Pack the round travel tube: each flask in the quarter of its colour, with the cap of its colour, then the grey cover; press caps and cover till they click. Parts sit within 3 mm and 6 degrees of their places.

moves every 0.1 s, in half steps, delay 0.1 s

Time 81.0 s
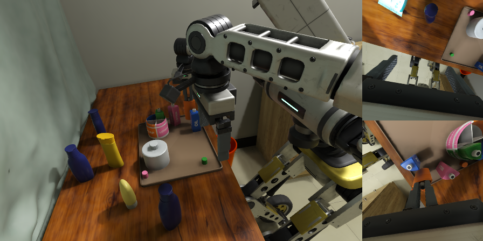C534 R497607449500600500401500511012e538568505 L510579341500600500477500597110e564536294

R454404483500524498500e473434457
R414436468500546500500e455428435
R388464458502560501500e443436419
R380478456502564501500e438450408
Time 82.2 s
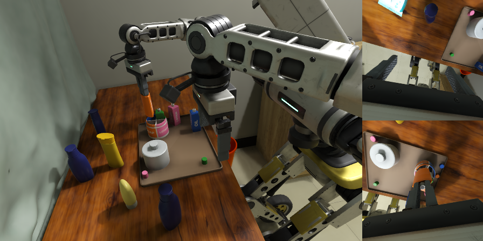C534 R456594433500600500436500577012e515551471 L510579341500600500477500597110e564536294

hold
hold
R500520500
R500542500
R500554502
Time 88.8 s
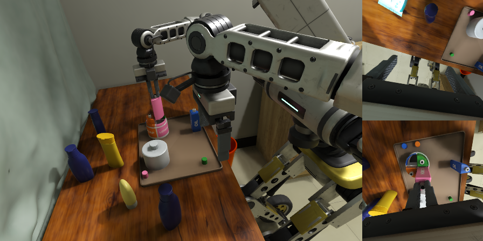C534 R465601434501600501597499526012e520551479 L510579341500600500477500597110e564536294

R500562498
R500566500
R500564500
R500556500
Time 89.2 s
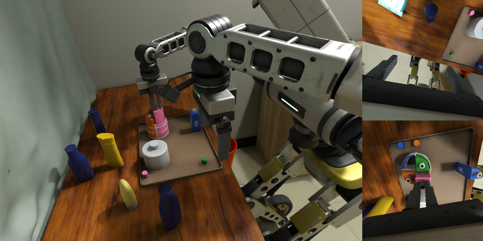C534 R465615434501600501597499526012e518557482 L510579341500600500477500597110e564536294

R500538500e494526510
R500520500500500500512e496522509
R500508500
hold
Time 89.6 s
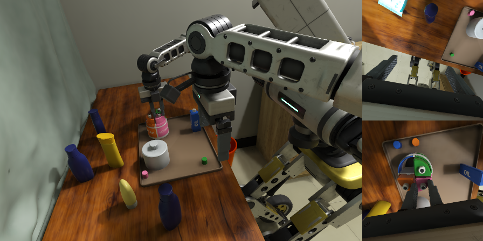C534 R465620434501600501597499526024e517561483 L510579341500600500477500597110e564536294

hold
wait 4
R517478502500498500500
R538460505498494500516
R572464509499490502500
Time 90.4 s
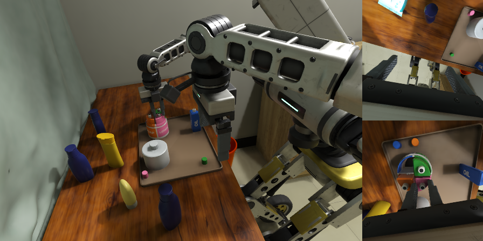C534 R467618434501600501596499527024e519560485 L510579341500600500477500597110e564536294

R602482514500488500500
R615494515500486500500
R615498515500486500500
R598500511500490498500
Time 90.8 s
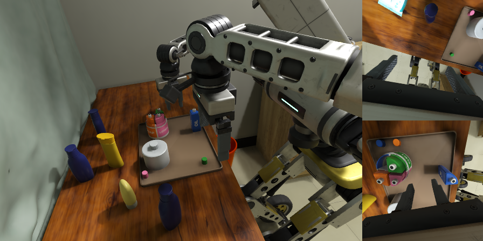C534 R488614437499600500593501536040e530563498 L510579341500600500477500597110e564536294

R574498508500492498500e534512529
R540500504
R515500502
R502502501501500498500
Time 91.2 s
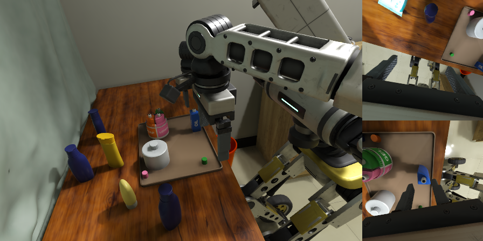C534 R501614438499600500591501540040e535565502 L510579341500600500477500597110e564536294

R500500500
hold
R500502500
R500516500
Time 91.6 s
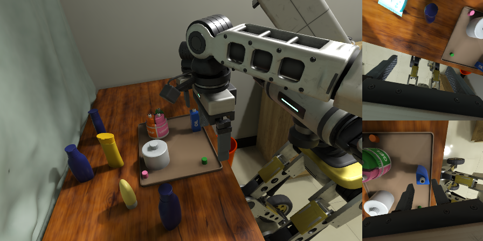C534 R501614438500600500591500540040e535565502 L510579341500600500477500597110e564536294

R500532500
R500536500
R500530498
R500516498
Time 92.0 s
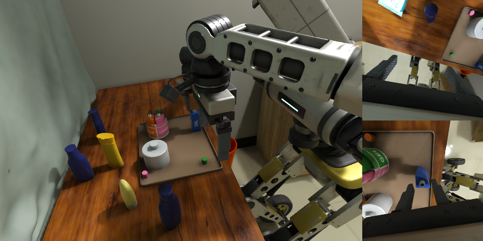C534 R501620438500600500591500540040e534567502 L510579341500600500477500597110e564536294

R500506500
hold
R500500500500500500468
R500500500
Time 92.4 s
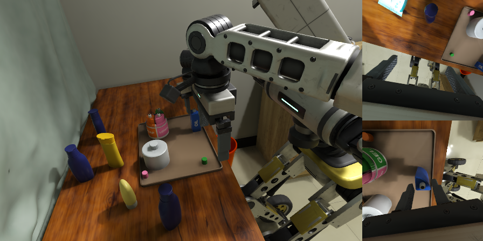C534 R501621438500600500591500540038e534568502 L510579341500600500477500597110e564536294

hold
hold
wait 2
R498464500500488500490
R494428501500474500500
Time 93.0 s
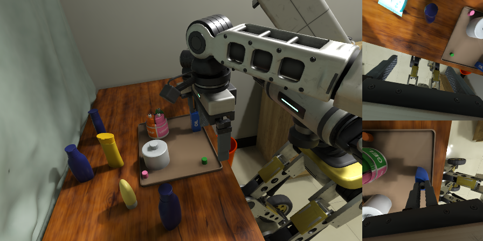C534 R501621438500600500591500541012e534567502 L510579341500600500477500597110e564536294

R476402502500452500500
R451398504500434500500e487458472
R423412507500426500500e476458463
R403430508500426500500
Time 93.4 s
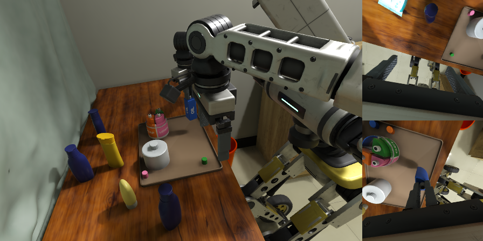C534 R494600439500600500569500573012e532559497 L510579341500600500477500597110e564536294

R389448511500428500500
R383460511500428502500
R379474512500424502500
R386490512500420502500
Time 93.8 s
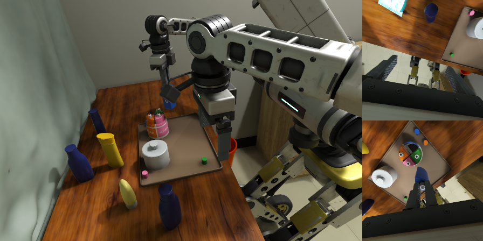C534 R471589441501600499522500598012e521556484 L510579341500600500477500597110e564536294

R416520509500428502500
R452542506501444504500
R478534503500468502500
R492514502
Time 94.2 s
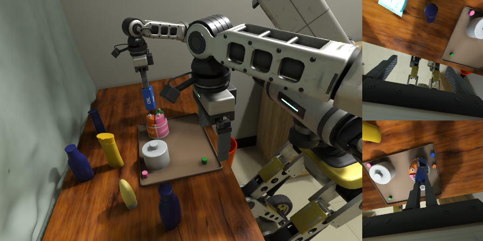C534 R456594443500600500475500597012e515559478 L510579341500600500477500597110e564536294

hold
hold
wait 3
R502500501
hold
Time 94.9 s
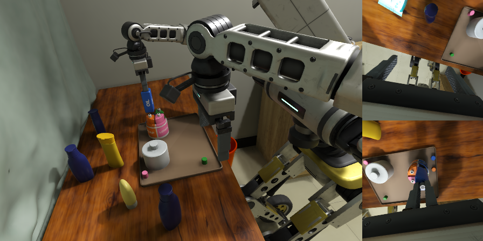C534 R455594443500600500474500596012e515559478 L510579341500600500477500597110e564536294

hold
hold
R498520499e503502503
R498540499500498502500e502508510
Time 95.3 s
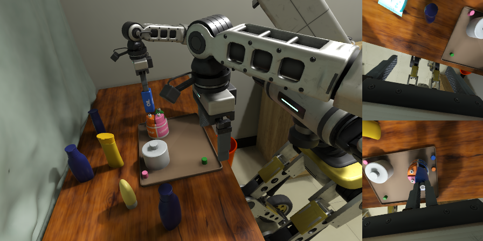C534 R455596443500600500474500596012e515559478 L510579341500600500477500597110e564536294

R498552500
R500556500
R500562500
R500566500
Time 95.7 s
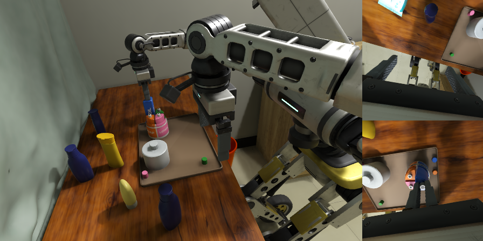C534 R455608442499600500473500596012e515563482 L510579341500600500477500597110e564536294

R500564500
R500556500
R500538500
R500520500500500500512
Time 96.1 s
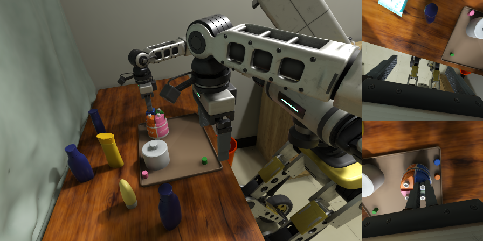C534 R455619443500600500473500596012e515568484 L510579341500600500477500597110e564536294

R500506500
R500502500
hold
hold
hold
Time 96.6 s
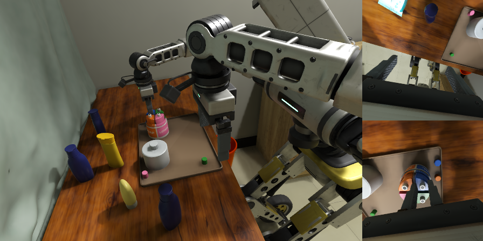C534 R455620443500600500473500596024e514568484 L510579341500600500477500597110e564536294

R502480508500482500500
R504464517500462500500
R507474537500436500500
R512500555500412500512e523508533
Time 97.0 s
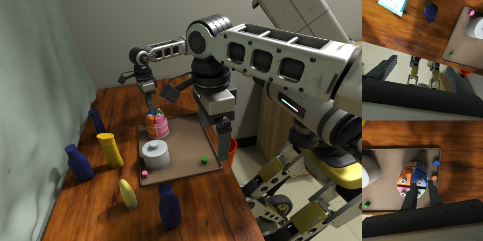C534 R456616447499600500448500586024e516568486 L510579341500600500477500597110e564536294

R513520561500402498500e526516537
R512530555500400500500e521524534
R508548541500400500500e515528527
R505558528500404500500e511524520
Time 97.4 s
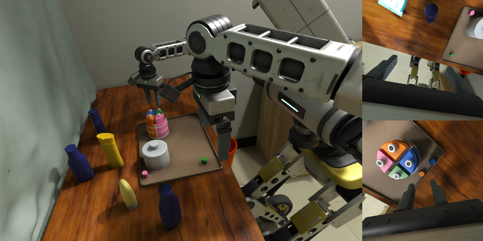C534 R458622458500600499404500530036e521572493 L510579341500600500477500597110e564536294

R503558514502418500500
R501548506502438500500
R500530502500464500500
hold
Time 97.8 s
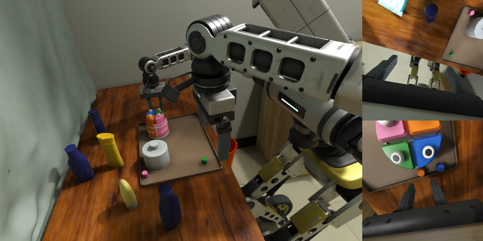C534 R459632460500600500401500484036e522576495 L510579341500600500477500597110e564536294

hold
hold
hold
R502522485
R504544474
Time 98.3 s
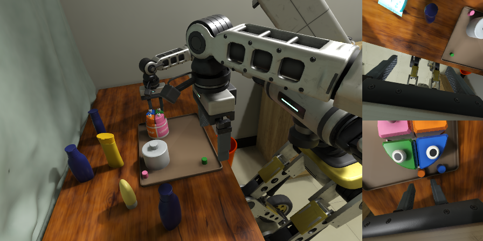C534 R459632460500600500401500483036e521576495 L510579341500600500477500597110e564536294

R503552481
R502542493
R501526498
hold
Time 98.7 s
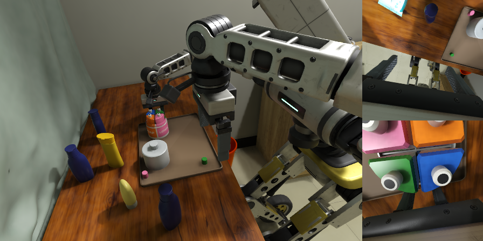C534 R459642456500600500401500483036e520579494 L510579341500600500477500597110e564536294

hold
R500500500500500500473
hold
hold
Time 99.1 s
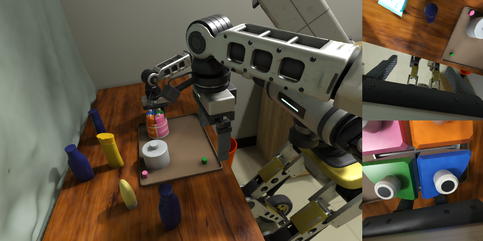C534 R459643456500600500401500483019e520579494 L510579341500600500477500597110e564536294

hold
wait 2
R500464500500504500500
R500426500500510500500
R500394500500516500500
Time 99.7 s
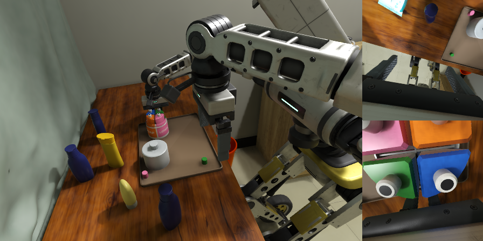C534 R459638456500600500401500485019e521577494 L510579341500600500477500597110e564536294

R499384496500526500500e499458488
R496390476500544500500e489452474
R492406452500564500500e480452460
R488444429500582500500e471462450
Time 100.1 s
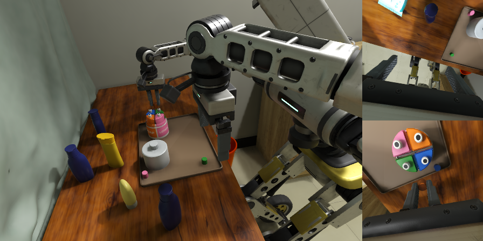C534 R459615453500600500401500511019e519568489 L510579341500600500477500597110e564536294

R484478413500590500500e465472441
R486500419500580500500
R488502437500562500500
R493502465500536500500
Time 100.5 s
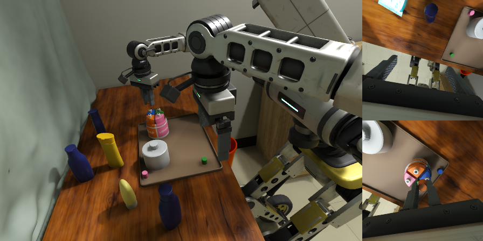C534 R456610436500600500424500565019e513563478 L510579341500600500477500597110e564536294

hold
R500500500498502500500
hold
R500502500
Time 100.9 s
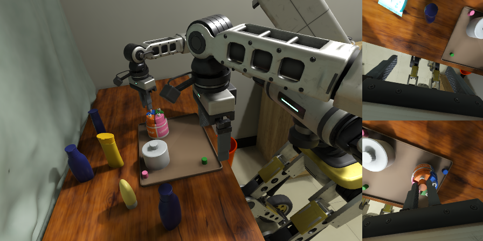C534 R455610433500600500431500572019e512563477 L510579341500600500477500597110e564536294

R502518500
R502534501
R502538501
R500534500
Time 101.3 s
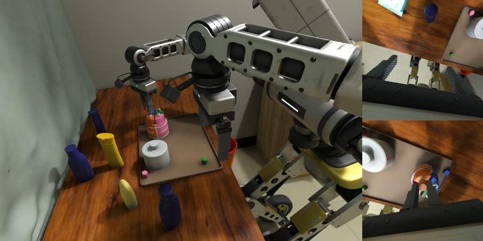C534 R456614433500600500431500572019e512566478 L510579341500600500477500597110e564536294

R500530500
R500532502
R503540503501500498500
R501548504
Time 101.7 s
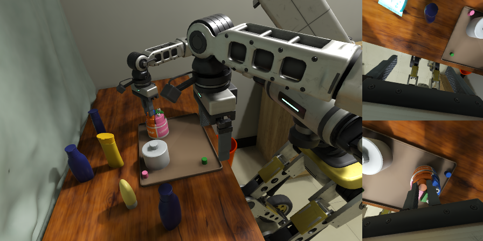C534 R456617433498600499431499572019e512567479 L511579341500600500477500597110e564536294

R501548504
hold
hold
R501526506
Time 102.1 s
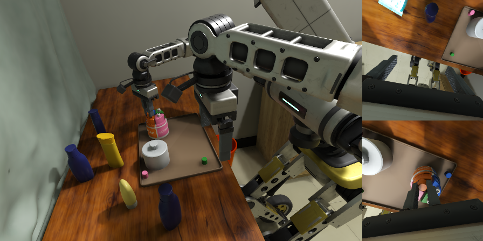C534 R456618433498600499431499572019e512567479 L511579341500600500477500597110e564536294

R501506504503500495510
R500502502501500496509
R500490500500498500507
R499464502500492500500
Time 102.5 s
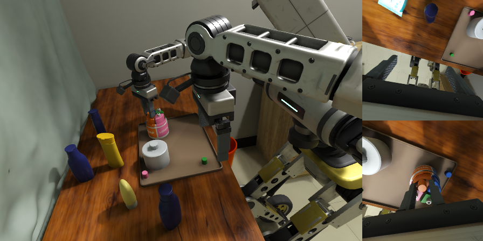C534 R456618433500600500431500572035e512567478 L510579341500600500477500597110e564537294

R494444510500482500500
R484458535500454500500e507486502
R472490561500426500500e509500512
R466524577500412500500
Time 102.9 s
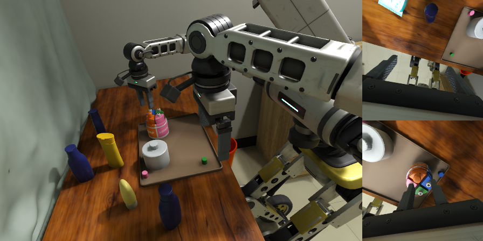C534 R452610440500600500411500546036e513565479 L510579341500600500477500597110e564536294

R466546577500410500500
R472572561500422500500
R481590540500438500500
R491588521500460500500
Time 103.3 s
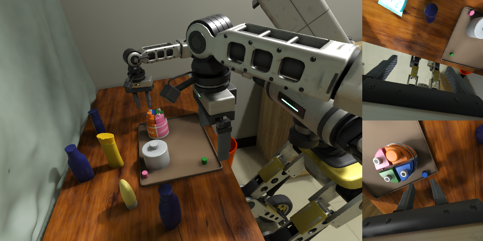C534 R447624453501600500400501492036e512573482 L510579341500600500477500597110e564536294

R496568507500478502500
R500538500500490502500
hold
hold
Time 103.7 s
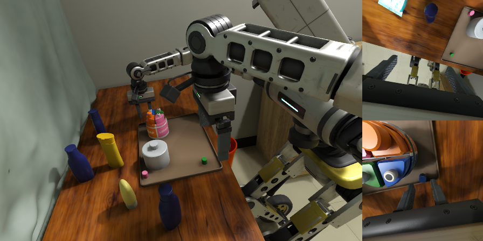C534 R446634454500600500402500481036e512577484 L510579341500600500477500597110e564536294

hold
hold
R500520500
R498540500
R498546500500500498500
